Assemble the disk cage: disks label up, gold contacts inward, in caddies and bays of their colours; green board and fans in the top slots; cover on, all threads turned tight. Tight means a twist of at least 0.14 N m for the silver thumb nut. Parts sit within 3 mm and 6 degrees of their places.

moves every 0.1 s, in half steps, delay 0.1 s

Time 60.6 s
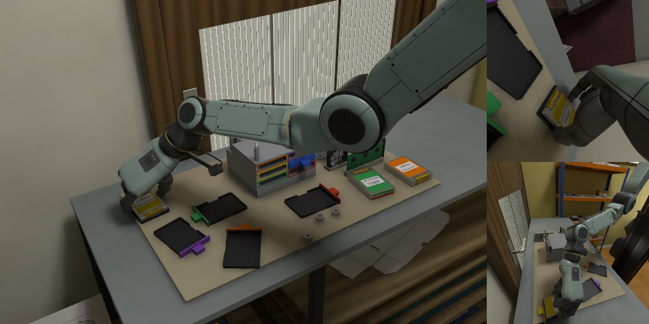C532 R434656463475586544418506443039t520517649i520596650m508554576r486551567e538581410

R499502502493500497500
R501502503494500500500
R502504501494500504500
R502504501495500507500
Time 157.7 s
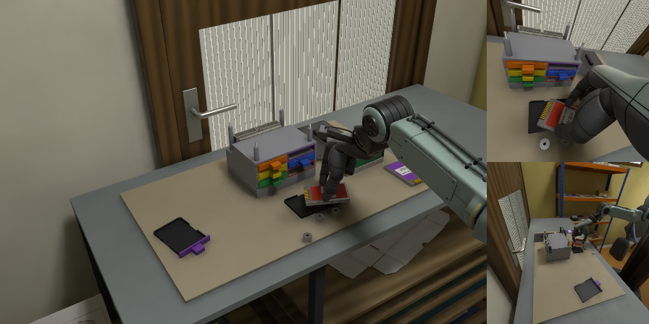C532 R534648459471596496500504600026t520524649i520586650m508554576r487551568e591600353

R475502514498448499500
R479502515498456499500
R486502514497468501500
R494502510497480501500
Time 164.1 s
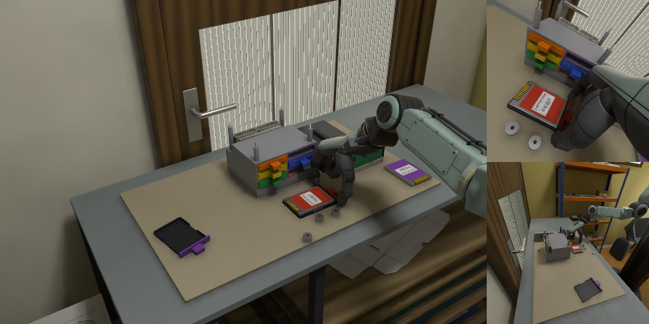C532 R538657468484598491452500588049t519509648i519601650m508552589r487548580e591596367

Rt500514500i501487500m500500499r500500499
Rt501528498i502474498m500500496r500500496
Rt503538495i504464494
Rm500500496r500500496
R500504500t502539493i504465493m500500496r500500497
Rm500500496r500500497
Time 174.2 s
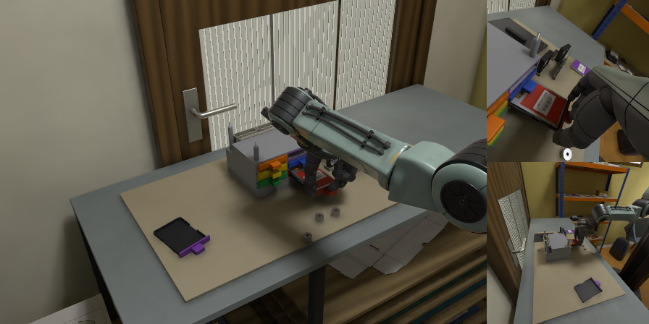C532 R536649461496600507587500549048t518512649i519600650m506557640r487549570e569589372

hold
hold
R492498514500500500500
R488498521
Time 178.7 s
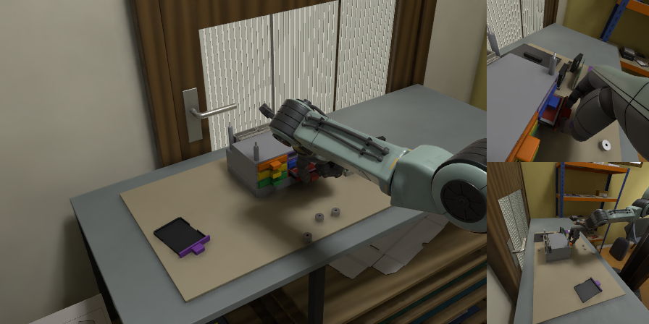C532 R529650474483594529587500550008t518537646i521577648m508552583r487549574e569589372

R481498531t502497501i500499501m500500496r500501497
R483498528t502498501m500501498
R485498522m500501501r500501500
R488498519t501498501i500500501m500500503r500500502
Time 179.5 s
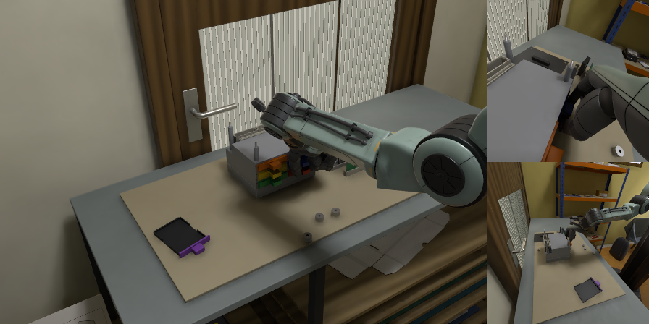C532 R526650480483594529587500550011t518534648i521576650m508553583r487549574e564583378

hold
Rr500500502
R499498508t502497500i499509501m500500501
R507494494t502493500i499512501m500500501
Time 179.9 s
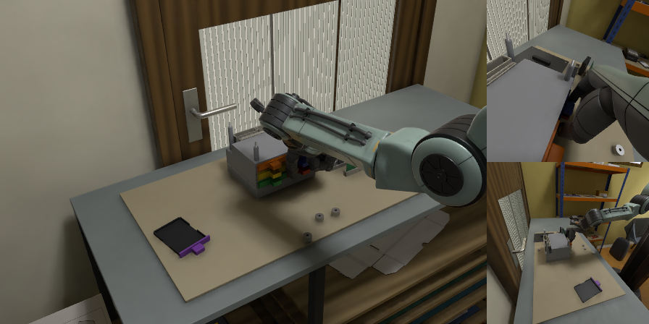C532 R526650479483594529587500550021t517527649i520580649m508553587r487549577e564583378

R511492476t502485500i499519501m500500502r500500502
R502490445498496499500t501481500i500520500m500500502
R483484421497494497500m500500502
R455480405497492497500
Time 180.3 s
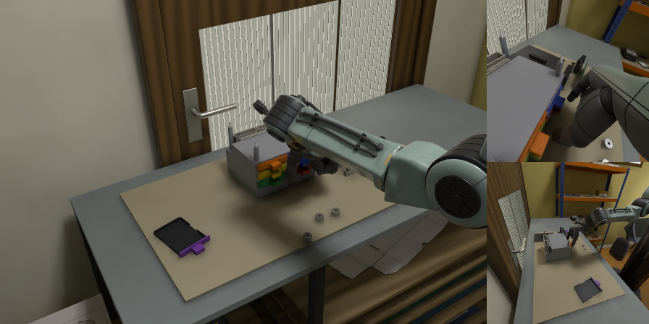C532 R526648472483594528586500552048t519511649i519602650m508553589r487549579e567588372

R428480404495490496500
R407484413495492496500
R395488423494492498500
R385488430493492497500
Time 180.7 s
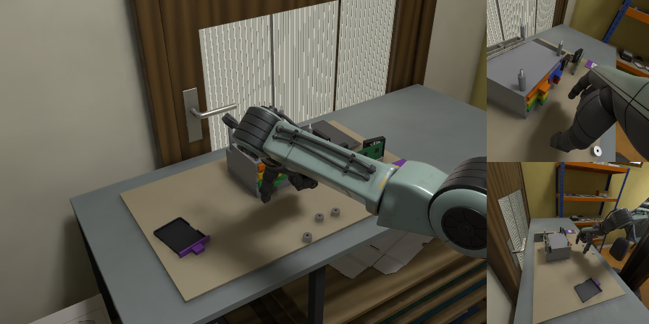C532 R510644451484595525582499557055t519505648i520606650m508553589r487549579e565590363

R381488435493492495500
R380488439494490498500
R384490440494490498500
R394490446494490498500
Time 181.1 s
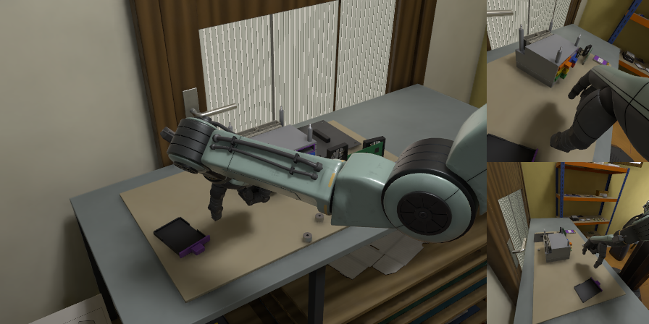C532 R484642437485597520578499562055t519505648i520606650m508553589r487549579e549583362

R410492455494492498500
R435494468494492498500
R459496480496494499500
R482498491
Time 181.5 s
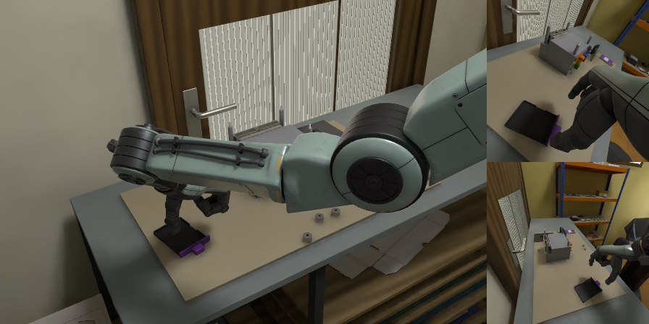C532 R467640428486598516575499567055t519505648i520606650m508553589r487549579e533570362

R494498498
hold
hold
hold
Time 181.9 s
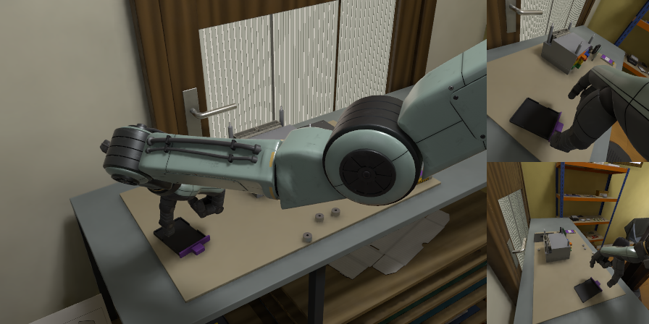C532 R465640428486598516574500567055t519505648i520606650m508553589r487549579e531568362

R500502500
R500510500e500512500
R500526500e500528500
R500540500e500540500
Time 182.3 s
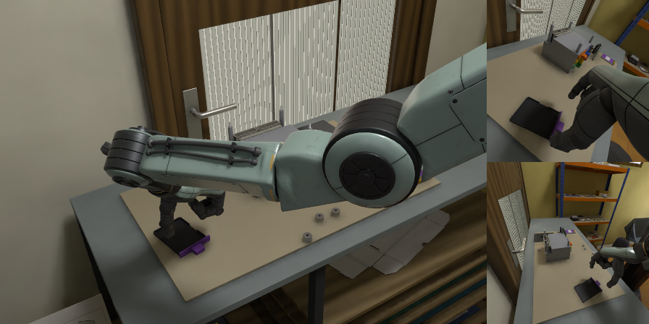C532 R465642428486598516574500567055t519505648i520606650m508553589r487549579e531569362

R500542500e500544500
R500534500e502538501
R500518500e502524501
Re500506500
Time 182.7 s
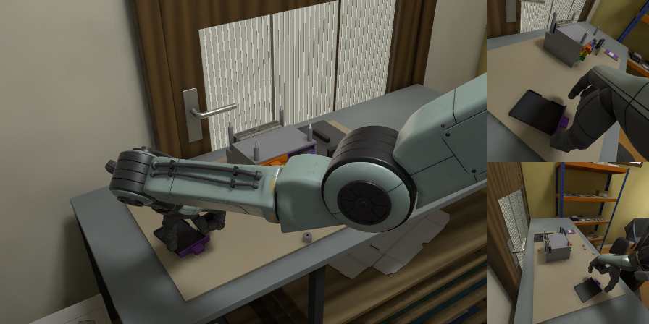C532 R465650428486598516574500567055t519505648i520606650m508553589r487549579e531577362

hold
hold
hold
R500504500
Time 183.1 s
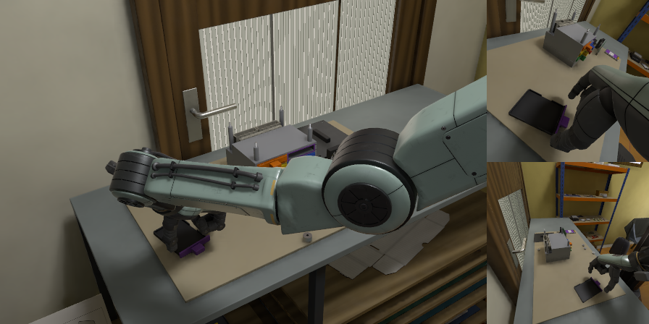C532 R465650428486598516574500567055t519505648i520606650m508553589r487549579e531578362

R503514499
R503526497
R501530498
R500526500
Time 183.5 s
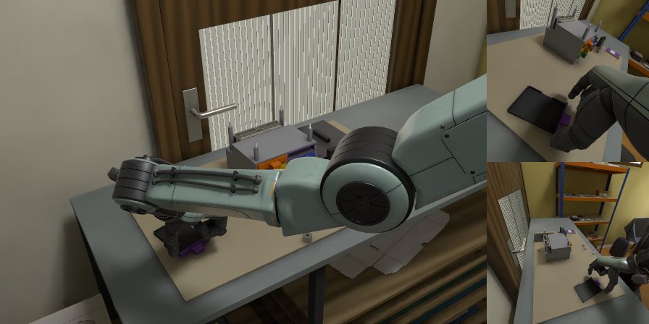C532 R465654427486598516574500567055t519505648i520606650m508553589r487549579e530578362

R500514500
R500504500
hold
hold
hold
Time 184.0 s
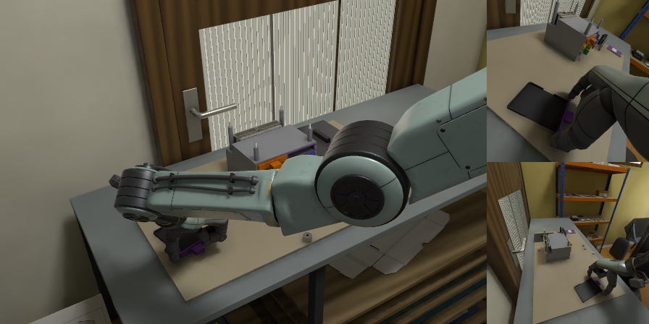C532 R465657427486598516574500567055t519505648i520606650m508553589r487549579e529576363

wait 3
R503498499t500506500i500496500
Rt500507500i500494500
R500500500t500507500i500494500
Rt500501500i500499500
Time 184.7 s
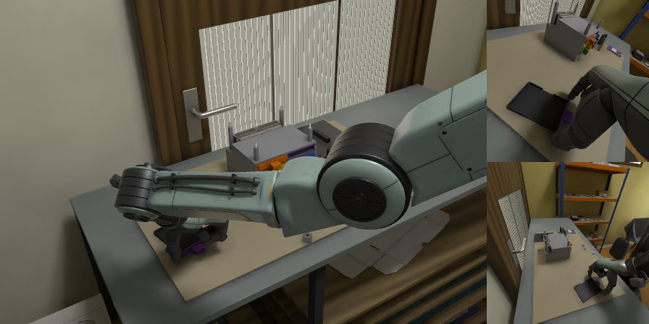C532 R466657427486598516574500567049t519509648i520603650m508553589r487549579e529577362

Rt501507500i501493500m500500499
Rt501514500i501486500m500500496r500500496
Rt501519499i501481499
Rm500500496
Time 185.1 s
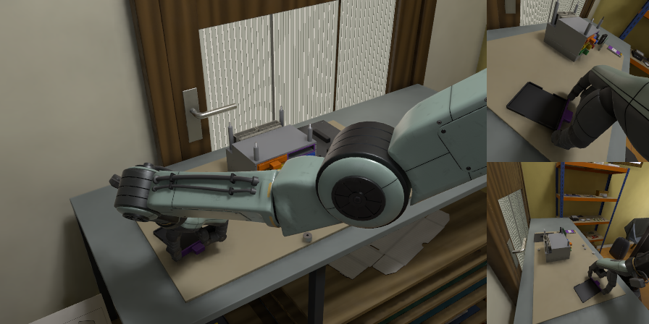C532 R465657427486598516574500567047t520511649i520601650m508553587r487549577e529576362

Rt501520498i502480498m500500496r500500497
Rt501519498i502482498m500500496r500500497
Rt501516498i502485498m500500496r500500497
Rt501513498i501488498m500500496r500501497
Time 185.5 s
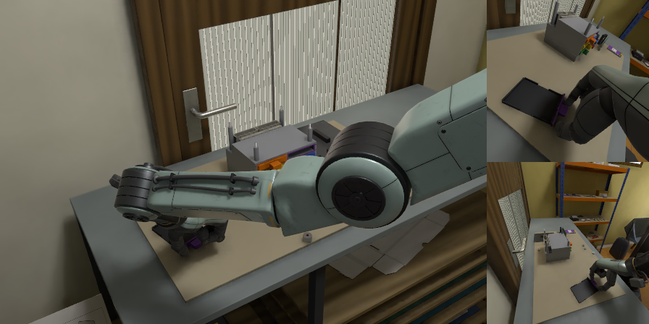C532 R465657427486598516574500567018t520530647i521582648m508553582r487549573e529576362

Rt500511498i500490498m500500496r500501497
Rt499492502i498507502m499500509r500499508
R504498500498502499500t499497501i499502501m500500509r500499507
R510494497498506499500t500504499i500495499m500500504r500500503
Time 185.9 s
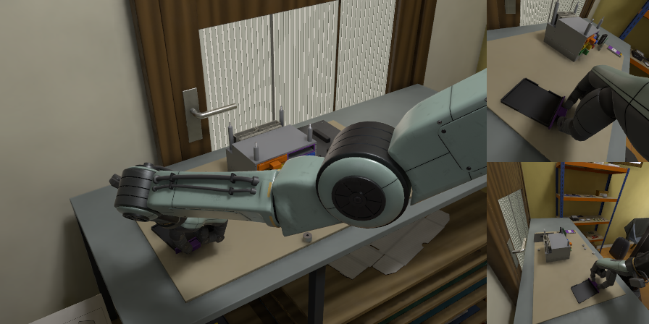C532 R465657427486598516574500567010t520535647i521578648m508552583r487548575e529576362

R517494496500514500500t501514497i502485497m500500496r500500496
R527498491500524500500t501513497i502487497m500500496r500500497
R526500493500522500500t499493503i498508503m500500505r500499504
R514500497500512500500i498510504r500500506
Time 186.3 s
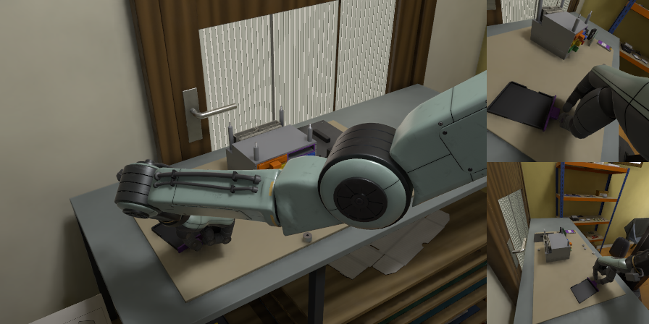C532 R470656426488598517582500557000t521546645i523566646m508552583r487548574e530577363

Rt499488503i499506503
Ri500497501
Ri501495500
R500498500t500502500i500503500
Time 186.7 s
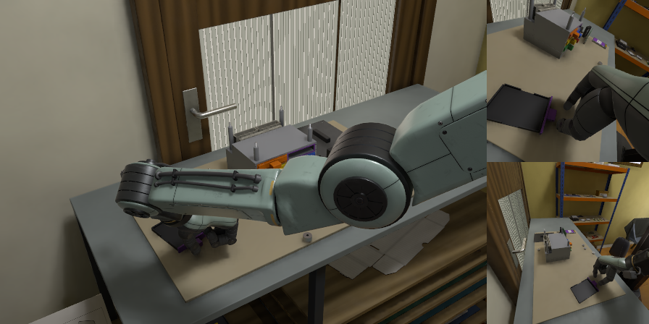C532 R471656426489598517584500554011t519533649i521574650m508552589r487548580e530577363

R500488500t500499500i499508500
R500476500t500495500i498511500
R502470501t500491500i499511500
R503472499t500489500i499511500
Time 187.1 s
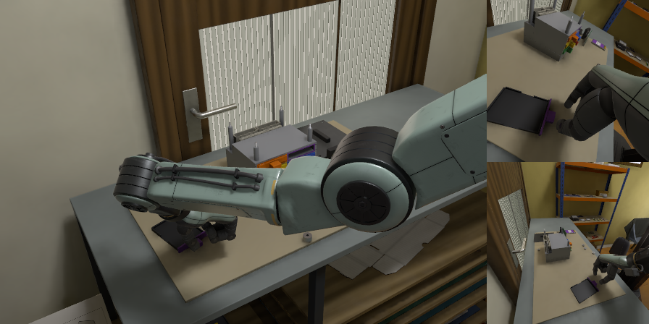C532 R471652426489598517584500554017t519531649i520581650m508552589r487548580e531578362

R501484498t500488500i500512500
R500494500t500488500i499512500
Rt500488500i500511500
Rt500488500i500511500
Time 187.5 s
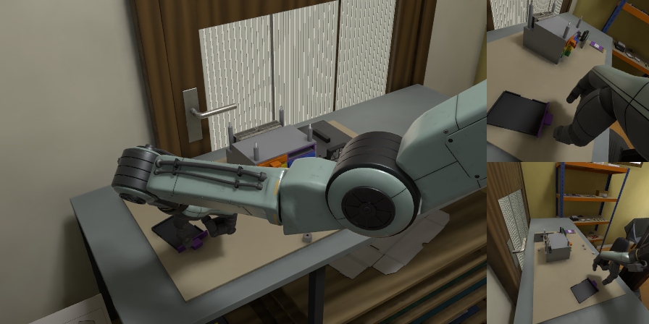C532 R471649426489598517584500554038t519517649i519596650m508552589r487548580e532579362

Rt500490500i500509500
R500500500
hold
R497500501500498500500t500504500i500499500
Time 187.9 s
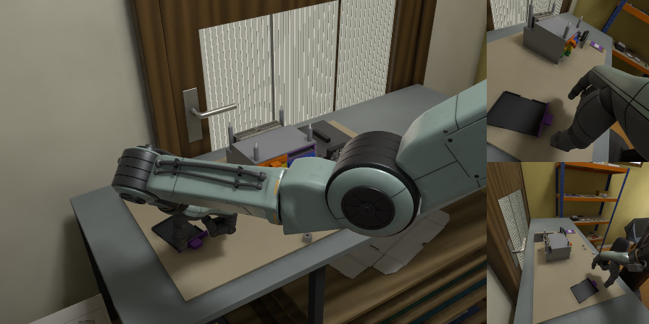C532 R471649426489598517584500554054t519506649i519606650m508552589r487548580e532579362

R489500506500488500500t500509500i500495500
R482500514502480501500t500512500i500492500
R479502515502476501500t500511500i500490500
R482506512500478500500t500510500i500490500
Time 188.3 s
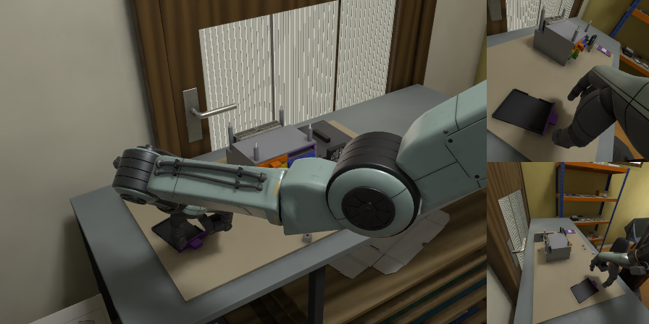C532 R468649428487598516578500563042t519515649i519600650m508552589r487548580e532580362

R491504507500488500500t500509500i500489500
Rt500509500i500489500
R500500500t500509500
Rt500502500i500494500
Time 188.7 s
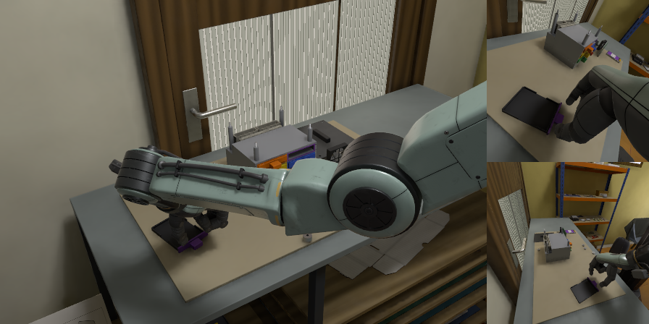C532 R466650429486598515573500569025t519526649i519587650m508552589r487548580e532580362

Rt500503500i500495500
Rt500500499
R500502500t501507499i501492498m500500499r500500498
R500512500t500502500i500499500m499500500r499500500
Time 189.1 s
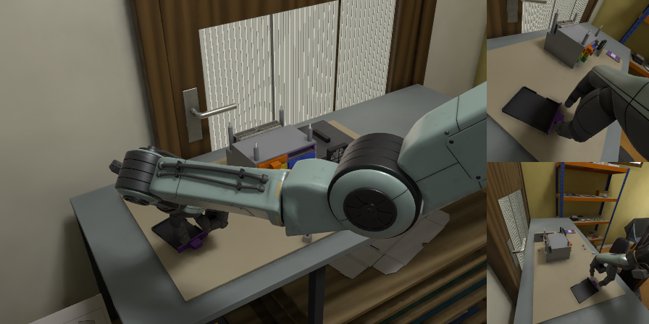C532 R466650429486598515573500569019t519529648i520582650m508552589r487548580e532580362

R498524499t500502500i500497499r500500499
R500528500t500499501i500503501m500500501r500500501
R500526500
R500516500
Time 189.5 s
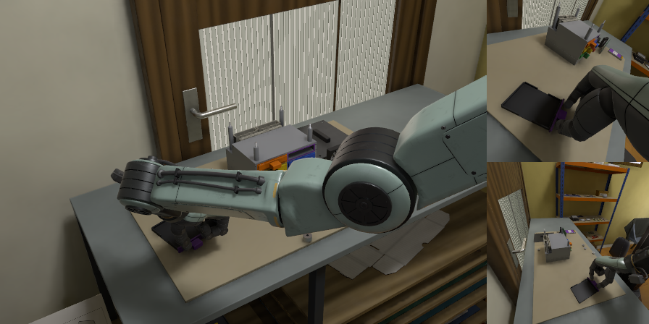C532 R466655429486598515573500568015t520532649i520580650m508552589r487548579e531578363

hold
hold
Rt500503500i500497500
Rt500506500i500494500
Rt499506500i500493500
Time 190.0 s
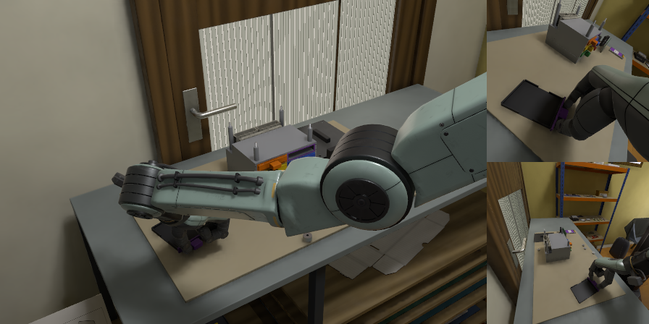C532 R466657429486598515573500568014t520533649i521580651m508552590r487548580e530577363

Rt500506500i501493500
Rt500506500i501493500
Rt500504499i501495499
Rt500508497i501492497m500500497r500500497
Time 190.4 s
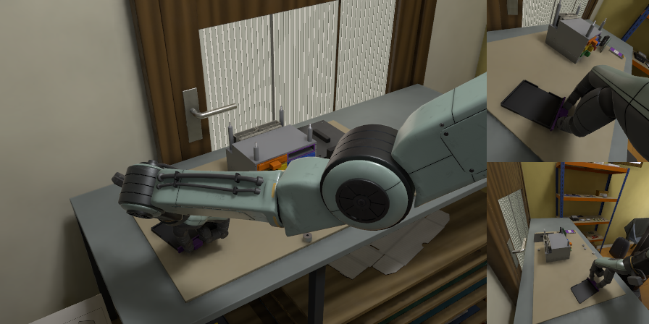C532 R466656429486598515573500568008t520537650i521575651m508552590r487548580e530577363

Rt501513495i502488495m500499496r500500496
Rt501513496
R500500500t501513497m500500496r500500497
Ri501488497m500500496r500500497
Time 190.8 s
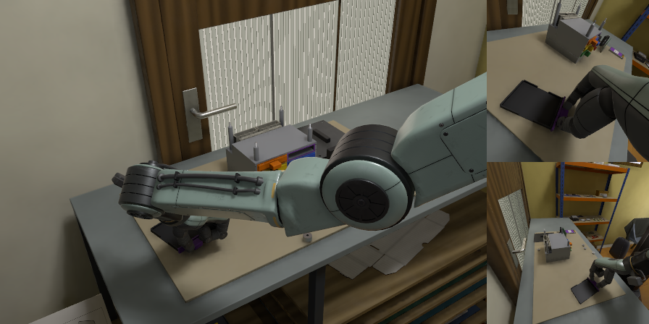C532 R466657429486598515573500568006t519537649i521574650m508552586r487549576e530578363

Rm500500496r500500497
Ri502488497m500500496r500501497
Rm500500496r500501497
R502496494500504500500
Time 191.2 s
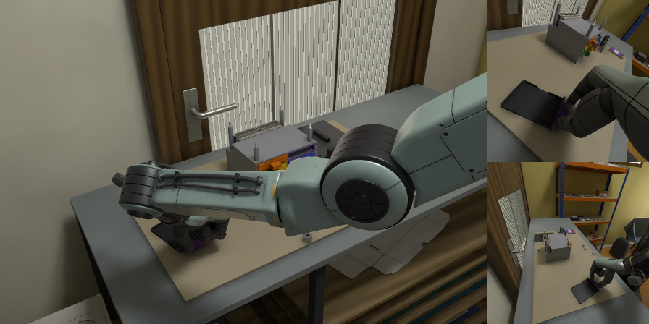C532 R466657429486598515573500568006t519538649i521574650m508552581r487549572e530577363

R506494490500508500500m500500497r500501497
R512494481500516500500
R516498470500524500500t502512496m500501498r500501497
R518498464500528500500
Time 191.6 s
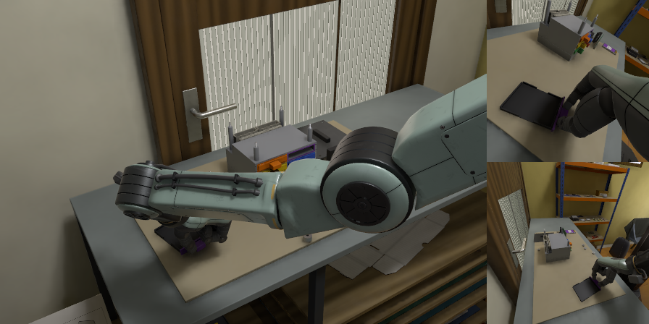C532 R468656426487598517579500561006t519538649i522574651m508552577r486550569e530578362

R518500464500530500500
R517500466500530500500t502512497i501487496m500501499r500501499
R517500466498530499500
R517498468498530499500
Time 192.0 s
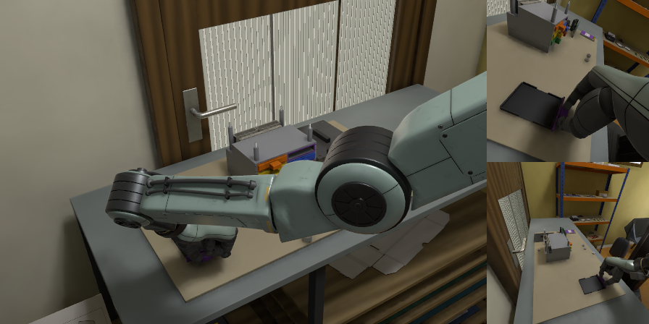C532 R472656418491598520591500542007t519538648i521574650m508553576r486551567e528576360

R515498472500528500500
R512502479500522500500
R509506487498514499500
R505504493
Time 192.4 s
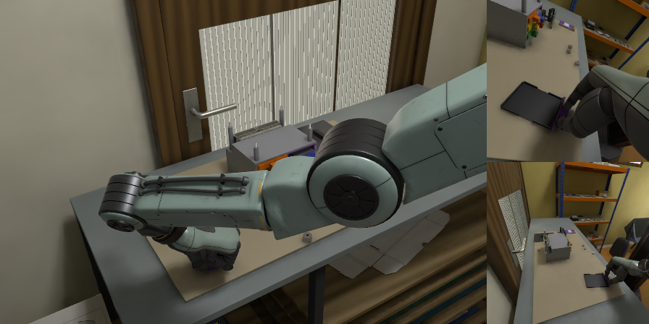C532 R475656412494598521597500524007t519538649i521574650m508554576r486552567e526574360

hold
hold
R500498500t501507498i501493498
Rt500501500i500499500
Rt500499500i500501500
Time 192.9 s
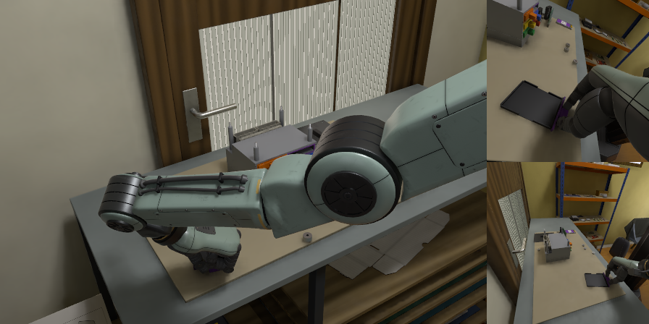C532 R475656412495598520597500523007t520537649i521574650m508554576r486552567e525573360

R500496500
R502484501t500499500i500501500
R505472504i500501500
R519470522t500496500i499504500
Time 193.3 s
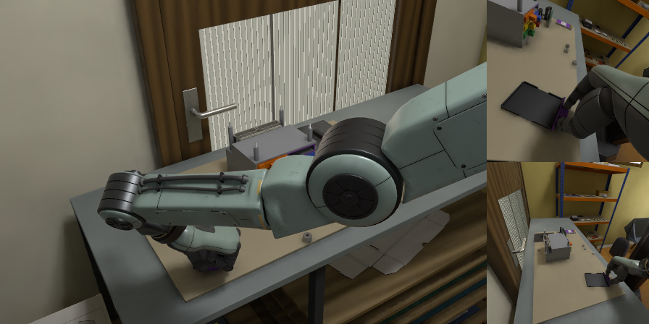C532 R475655412495598520597500523010t519536649i521576651m508554576r486552567e526574360

R540474541503498499500t500493499i499508499m500499506r500498505
R558476556504496500500t501490500i499510500m500499505r500498506
R569478565506496500500t500489500i499511500m500499509r500499506
R581478572506494500500t500489500i499511500m499500505r500499507
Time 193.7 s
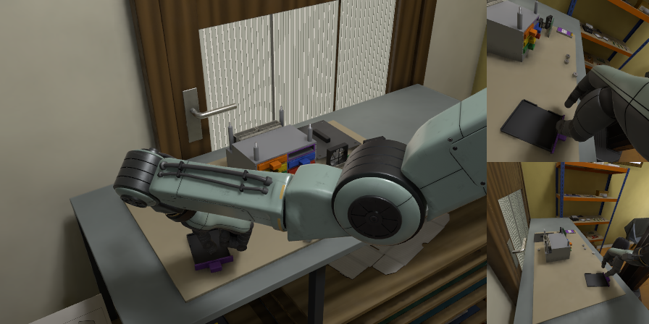C532 R483649420494598521597500525019t519529648i520583650m508553580r487550571e535583361

R594480579506494500500t500493500m499500507r500499506
R605484579506494500500m500500505r500499505
R610488575508494501500i500501500m500500503
R613494569508492501500m500500502r500500502
